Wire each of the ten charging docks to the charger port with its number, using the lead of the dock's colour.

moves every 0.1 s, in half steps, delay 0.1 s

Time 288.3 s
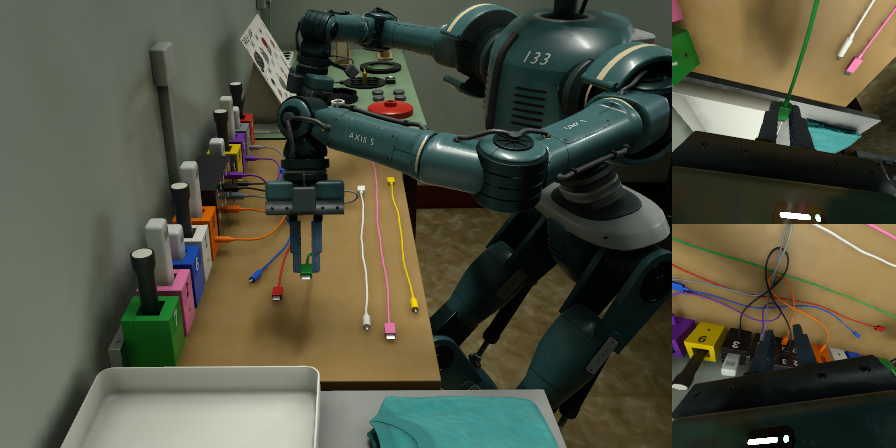C525 R484617598482598490551501414026e525578670 L491627472500594466600500500016e556581454

B499494489
B498488478
B497481466
B496476456
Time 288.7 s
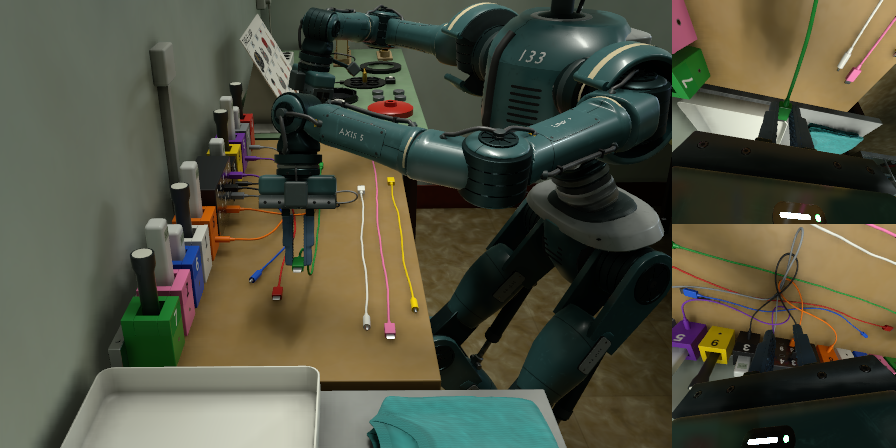C525 R485617613481598492544501410026e530578679 L484627487497594466600500492016e549581462

B495471447
B494468441
B493465437
B493464435
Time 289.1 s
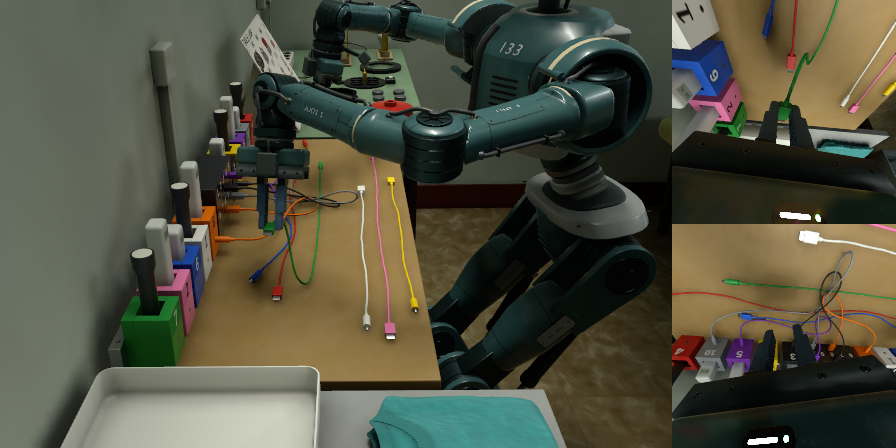C525 R494617647480598495528501404026e549578704 L470627523492594467597500475016e531581486

B493465435
B494467438
B494470443
B495473450
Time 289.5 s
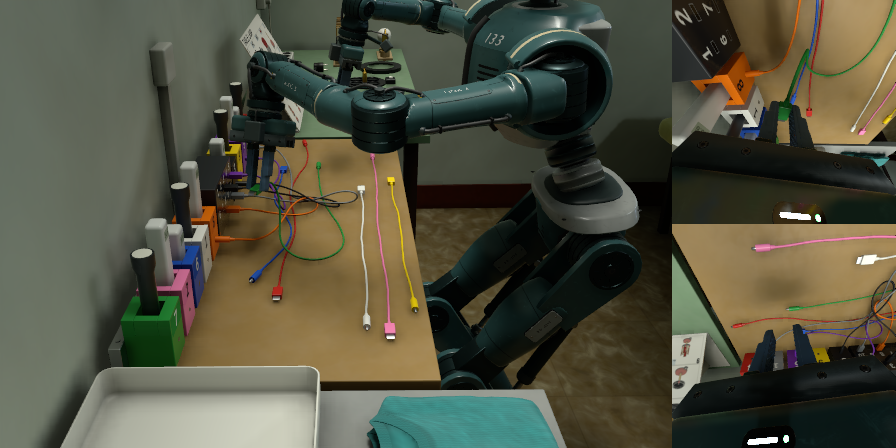C525 R509618679479598498510500401026e573578726 L463627562486594469591500458016e516581515

B496478459
B498484470
B499490481
hold
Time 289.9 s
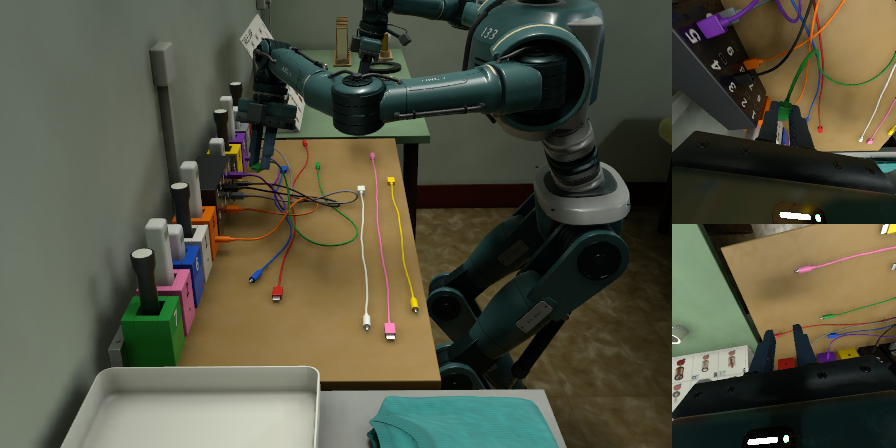C525 R517617693479598500502500400026e588578736 L463627580483594470587500451016e511581532

hold
hold
hold
hold
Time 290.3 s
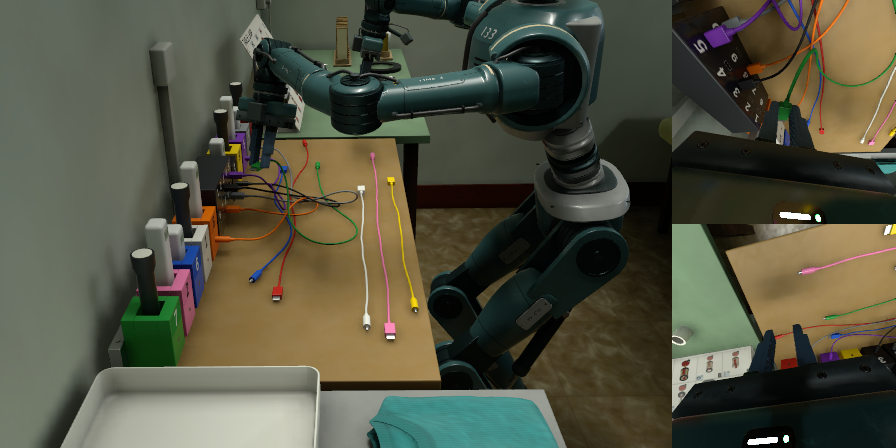C525 R517617693479598500502501400026e588578736 L462627579483594470587500451016e511581531

L500500500
hold
L500506500500504500500
L499518498500510500500
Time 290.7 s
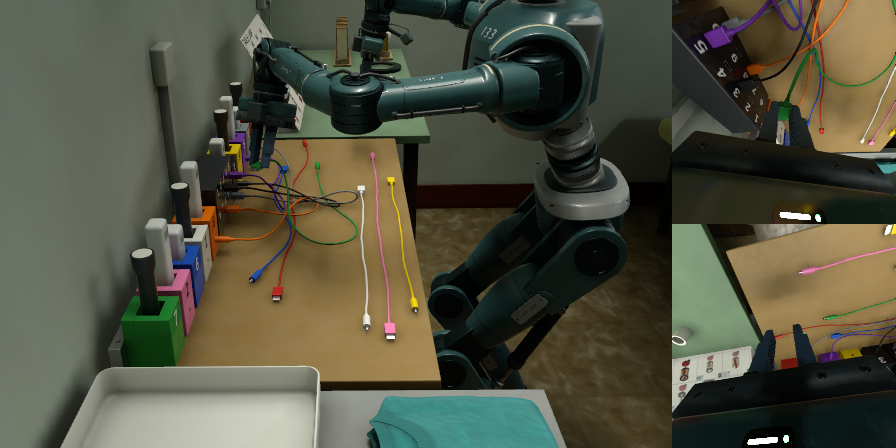C525 R517617693479598500502501400026e588578736 L462628579483594471586500450016e511581531

L499528496500520500500
L497530497500530500500
L495530497500534500500
L496530499500536500500
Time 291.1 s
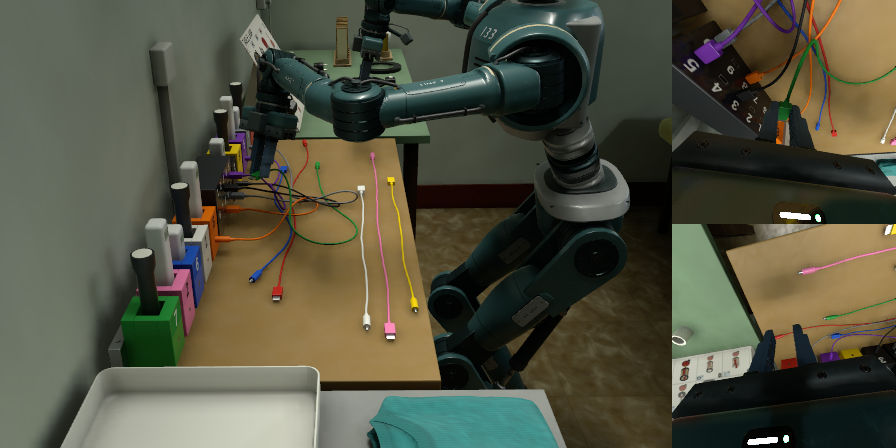C525 R517617693479598500502501400026e588578736 L462634579477594475574500432016e512584528

L496530499500536500500
L495530497500536500500
L495528497500536500500
L495530497500536500500
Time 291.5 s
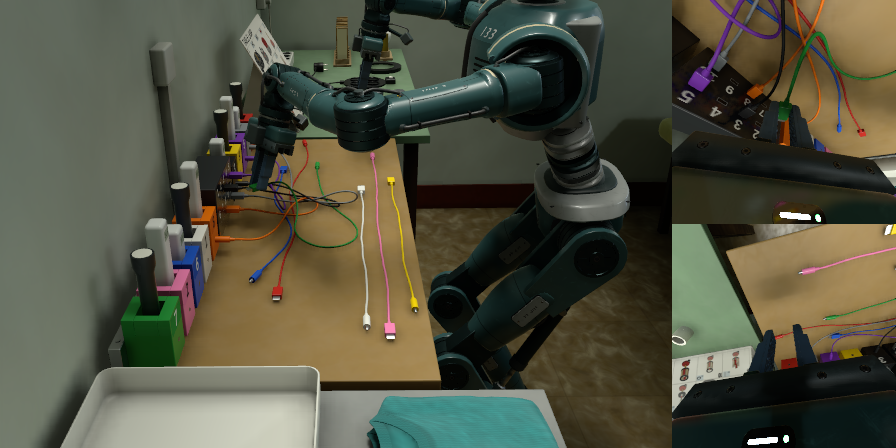C525 R517617693479598500502501400026e588578736 L461640578472594481556500417016e513587523

L493530498500536500500e507504480
L491530498500536500500
L491526498500536500500
L489526499500536500500
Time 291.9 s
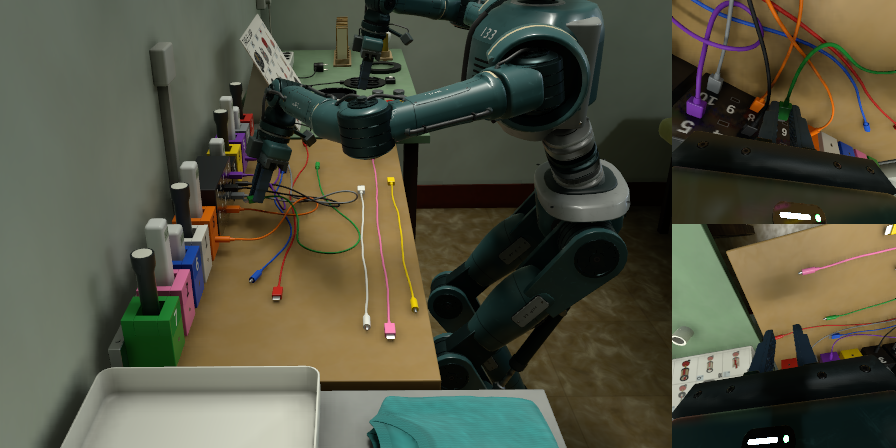C525 R517617693479598500502501400026e588578736 L459647578467594490529500404016e515588519

L487526497500536500500
L484526496500536500500
L481522497500532500500
L477516498500524500500
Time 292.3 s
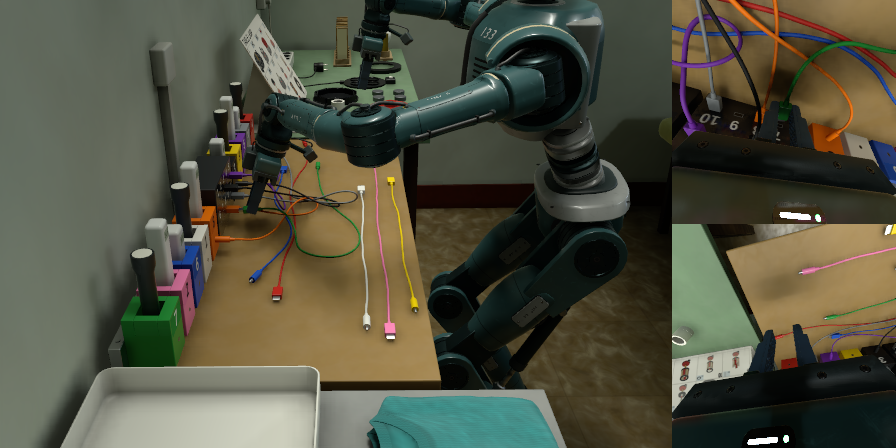C525 R517617693479598500502501400026e588578736 L455652577466594498505500400016e516590517

L481510497500514500500
hold
L498500501501502502500
hold
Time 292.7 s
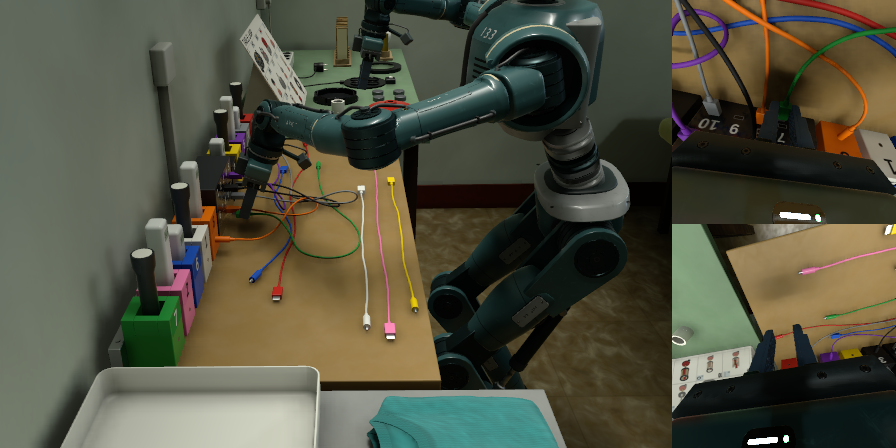C525 R517617693479598500502501400026e588578736 L454652577465594500500500400016e516591517

hold
hold
hold
L492500494
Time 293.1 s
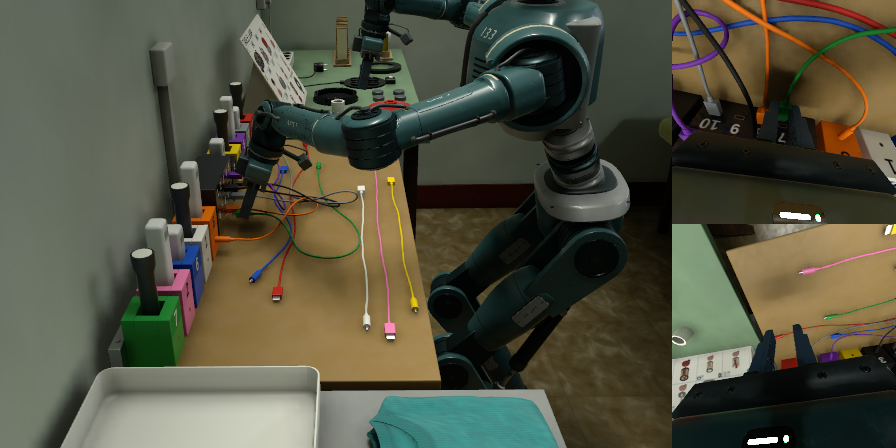C525 R517617693479598500502501400026e588578736 L454652577465594500500500400016e516591517

L486502487
L485502490
L486502495
L486500502
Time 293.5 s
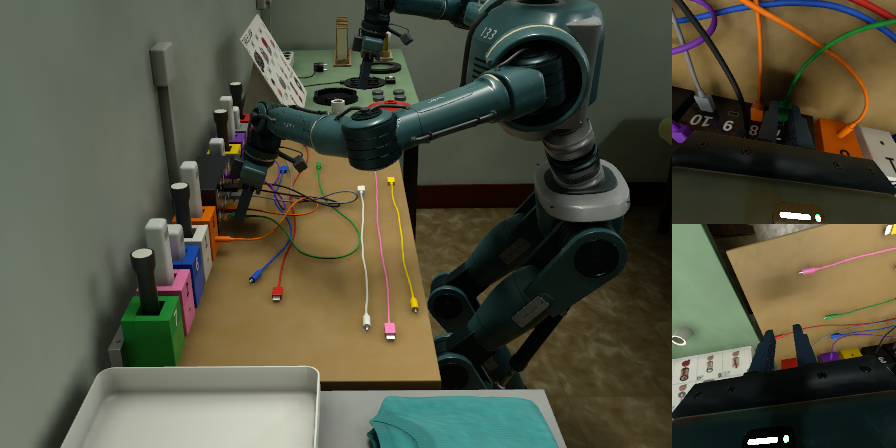C525 R517617693479598500502501400026e588578736 L451653575465594500500500400016e516591517

L486500502
L484498502
L484498500
L485498500
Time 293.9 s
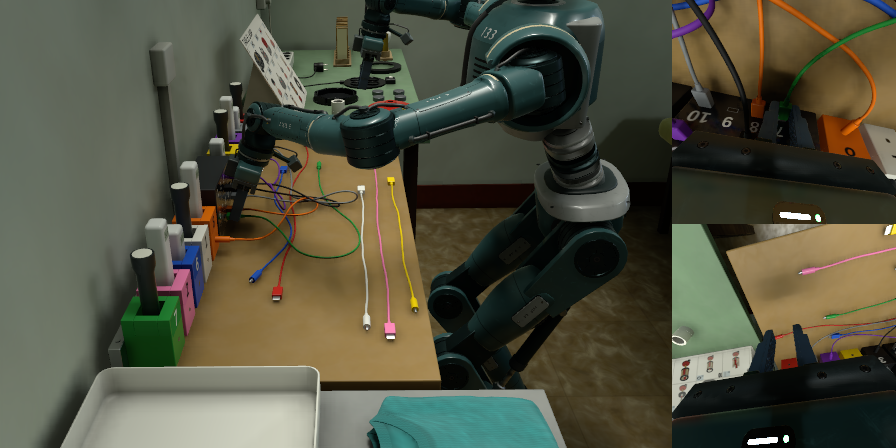C525 R517617693479598500502501400026e588578736 L449653575466594500500500400016e516591519

L487500499501500502500
hold
hold
hold
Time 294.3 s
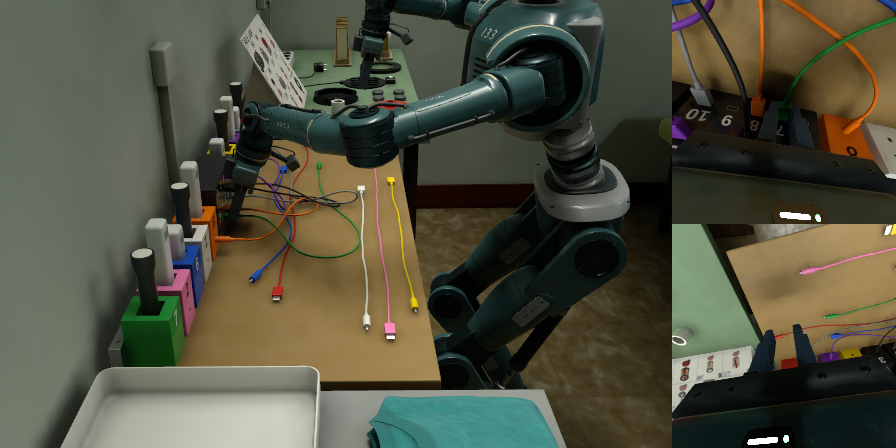C525 R517617693479598500502501400026e588578736 L448653575467594500500500400016e515591519

L485500500
L482500501
L484500500
L484500500
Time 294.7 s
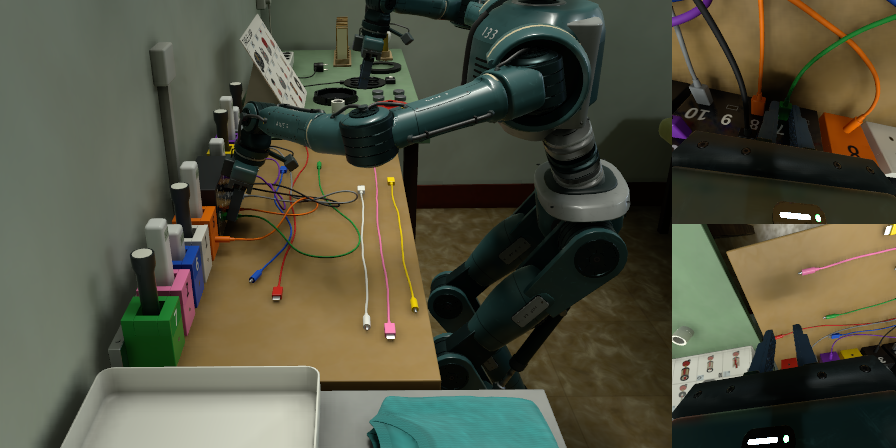C525 R517617693479598500502501400026e588578736 L447653575467595499500499400016e515591520

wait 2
L490500501e499492498
L498500501
L500500500
L502500501
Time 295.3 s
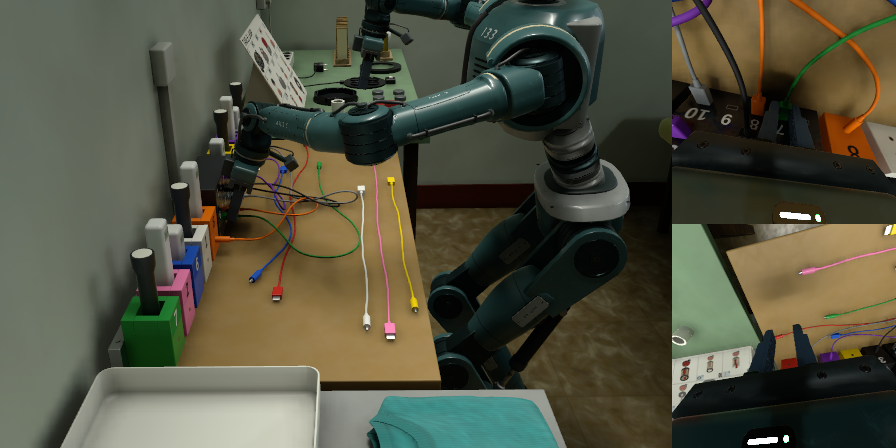C525 R517617693479598500502501400026e588578736 L447653575466594500500500400016e515590519

hold
hold
L502500501500500500510
L502498501500500500505
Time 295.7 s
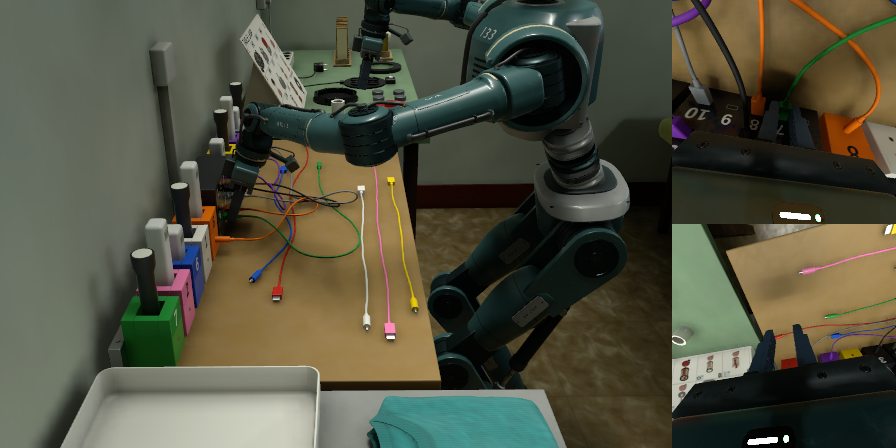C525 R517617693479598500502501400026e588578736 L448653575466594500500500400022e515590519

L504494499
L513474501
L522448498
L531428500500504500500
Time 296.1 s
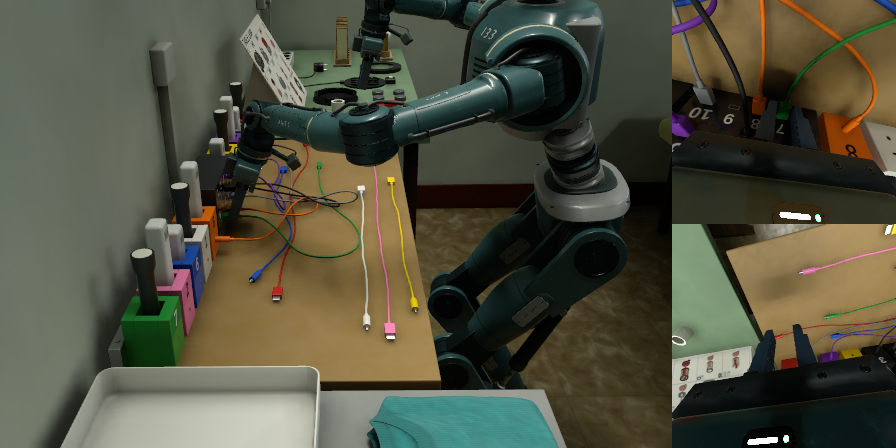C525 R517617693479598500502501400026e588578736 L450647575465594500500500400021e516588517

L537424500499510498500
L541424508500522500500
L542428520500534500500e508468477
L543448545500540500500e501474496
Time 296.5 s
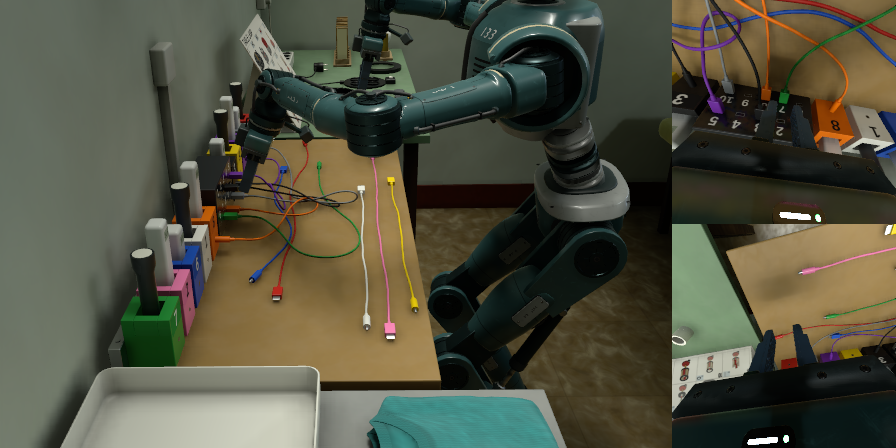C525 R517617693479598500502501400026e588577736 L457633576465594504488500401021e518582511

Re500500500 L542470565499540498500e490484517
L538492581499540498500e484496533
L533502586500540500500e481502544
L530506589500542500500
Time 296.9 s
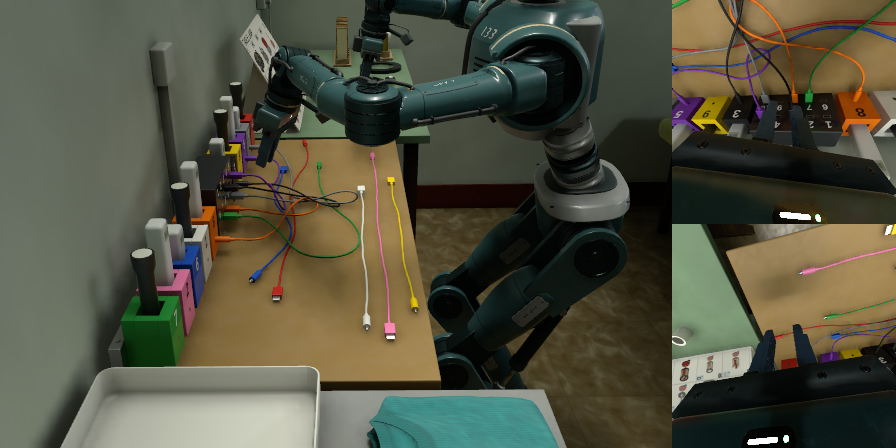C525 R517617693479598500502501400026e588577736 L467628593469594515457500410021e515580517

L529508587500542500500
L529508587500540500500
L529508587500540500500
L529510587500540500500
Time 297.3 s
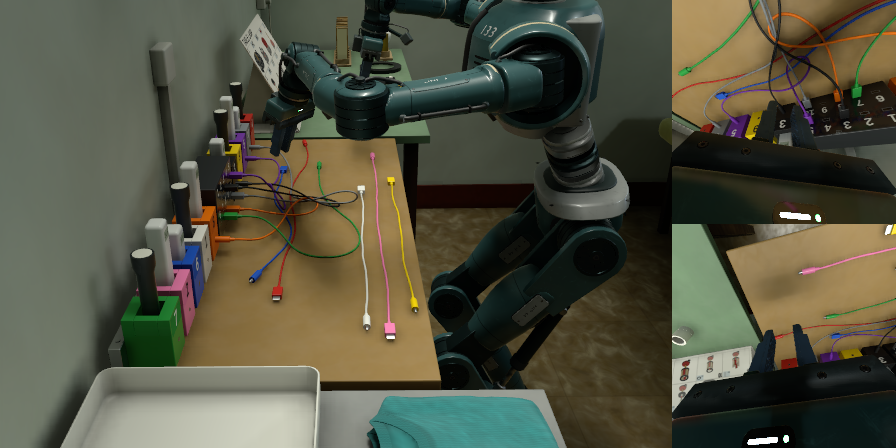C525 R517617693479598500502501400026e588577736 L473629611475594523432499427021e511582528

L527510588502540499500
L527510588502540499500e490502565
L529512587500540500500
L529516585500540500500
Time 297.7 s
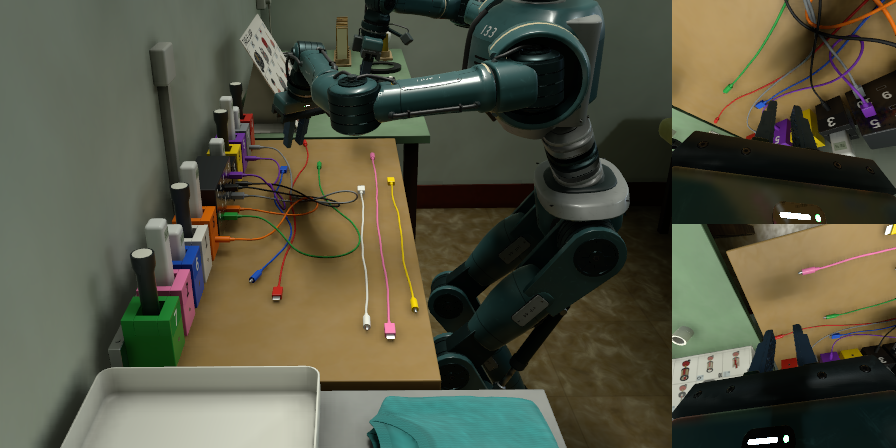C525 R517618693479598500502501400026e588578736 L479632630483594529413500450021e509583542

L528520584500540500500
L528526582500540500500
L528530582500540500500
L529536577500540500500
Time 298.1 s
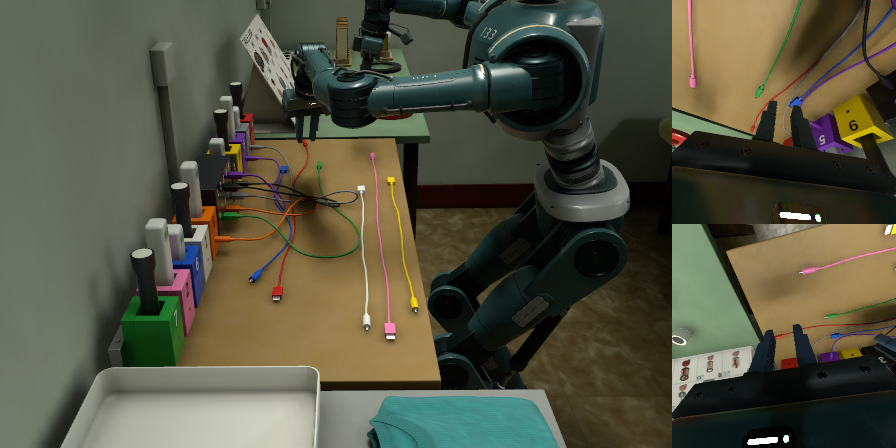C525 R517617693479598500502501400026e588577736 L485637648493594533403500477021e511587558

L527538570500540500500
L521536555501532502500
L513530540502524501500
L508520521
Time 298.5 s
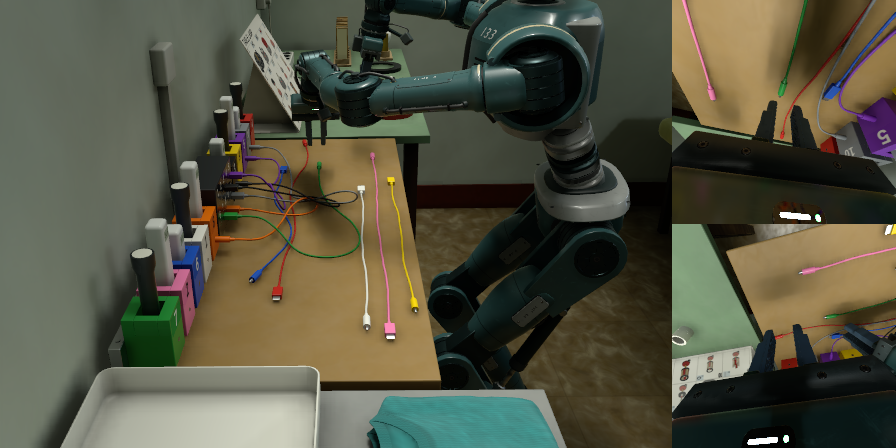C525 R517617693479598500502501400026e588577736 L489644659500594534400500499021e514591570

L502508508500504500500
L500500500
hold
L499502498
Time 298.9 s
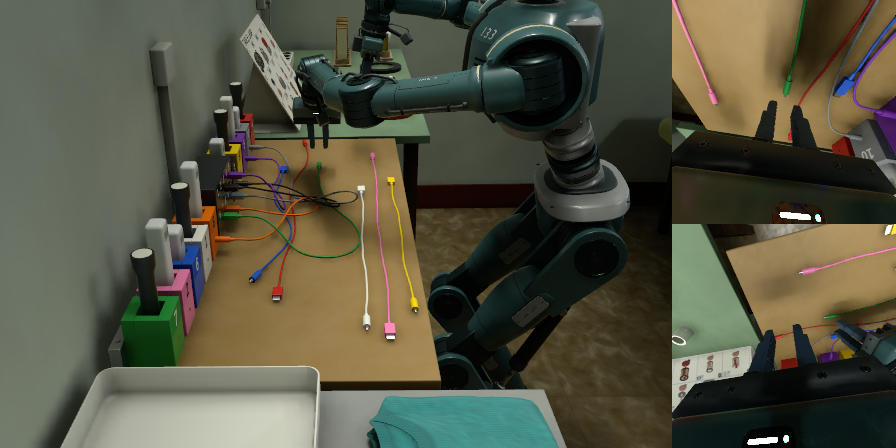C525 R517617693479598500502501400026e588578736 L490645661501594534400500503021e515591572

L498520499500496500500e500502500
L498540499500494500500
L498550501500492500500
L500554500500492500500
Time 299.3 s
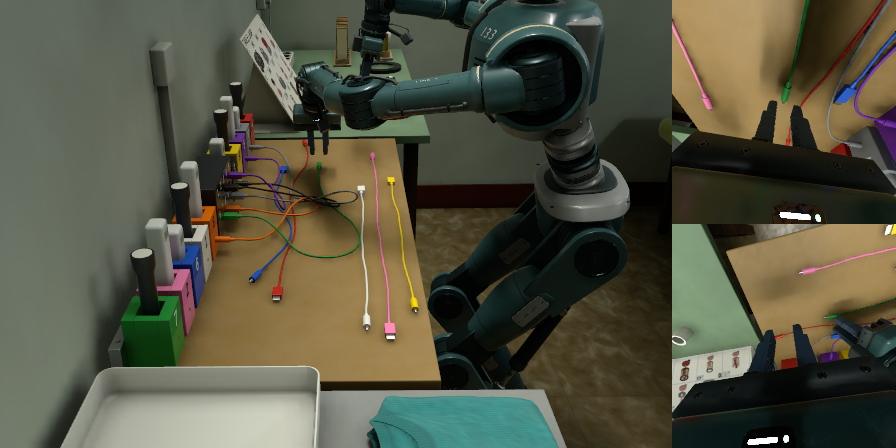C525 R517617693479598500502501400026e588578736 L489652661500594534400500500021e515594572

L500546500
L500534500
L500516500
hold
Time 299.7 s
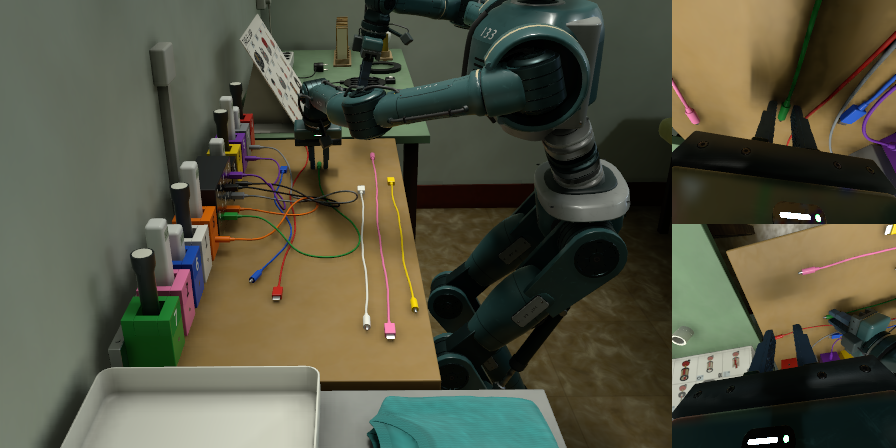C525 R517617693479598500502501400026e588577736 L489659661499594534400500498021e517597572

hold
L500506500500500500479
hold
hold
hold
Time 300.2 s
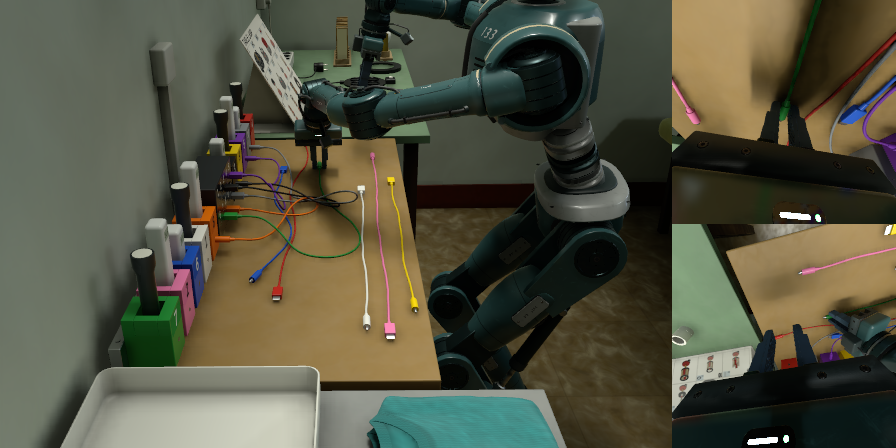C525 R517617693479598500502501400026e588577736 L489659661499594534400500498011e517598572

L498502501
L498480499
L499450496500498500500
L499416488500494500500
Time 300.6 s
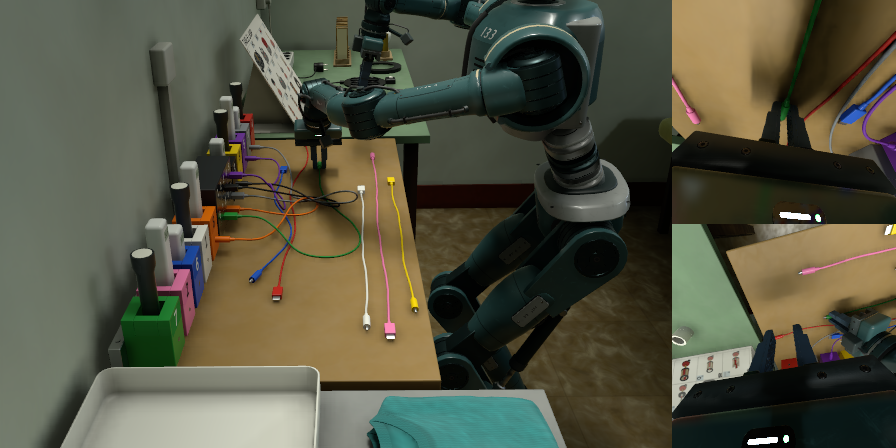C525 R517618693479598500502501400026e588578736 L489656660499594534400500497011e516595571

L498400476500490500500e478446464
L496396462500484500500e476438455
L494402448500480500500
L492412432499478498500
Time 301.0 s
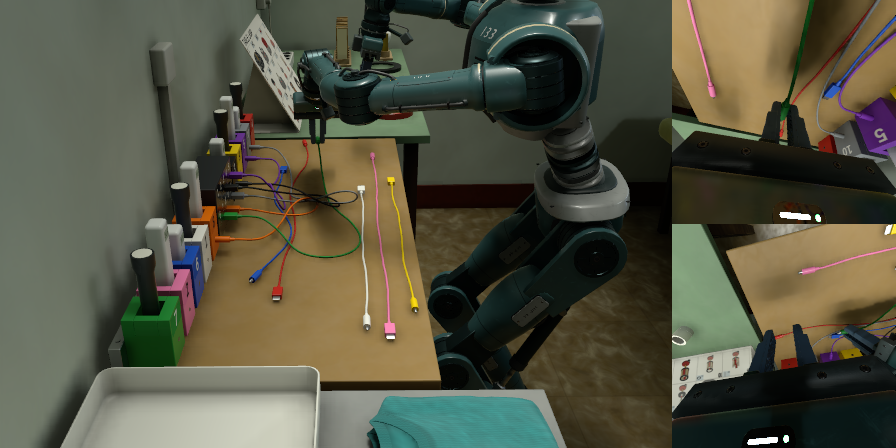C525 R517617693479598500502501400026e588577736 L489636654495594534401499488011e511584562

L491424418499476498500
L488440408500476500500
L488452400500478500500
L486462392499478498500
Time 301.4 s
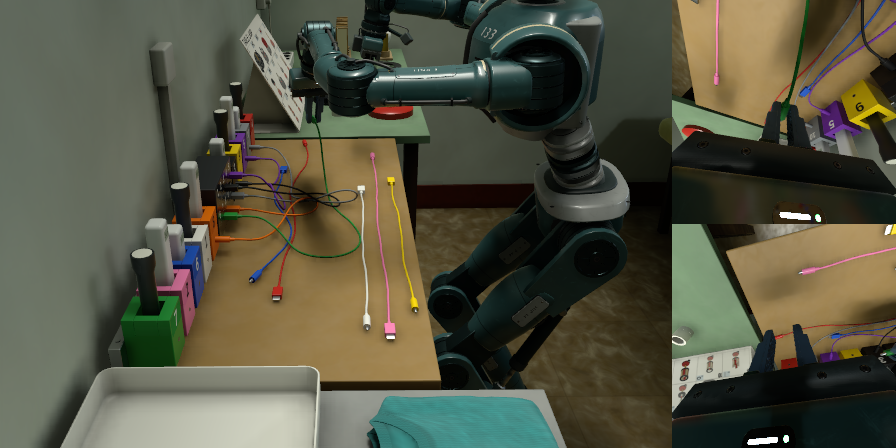C525 R517617693479598500502501400026e588577736 L486620634489594533405500470011e509578543

L485472390499478498500e511486400
L485480388499476498500e518488402
L486484386498476501500e524490405
L485486388498478501500e530492409
